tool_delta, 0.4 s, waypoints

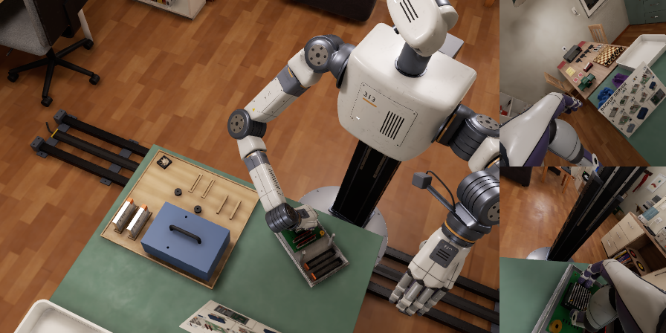R 203 1444 645, -1 100 2, 86 0 51, 47, tips 14 15 124, 24 77 126, 6 77 125, -10 40 58, -22 40 54. L 336 884 285, 0 100 0, 62 0 79, 96, tips 15 12 123, 21 -106 124, 4 -106 125, -13 -107 122, -28 -104 102. Base. Camera 1487, 2 86 51, 100 -3 0

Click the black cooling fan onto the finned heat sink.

R520489473500500513497t501501500i500499499m500499500r500500505l501499505 L500500500 B500500500
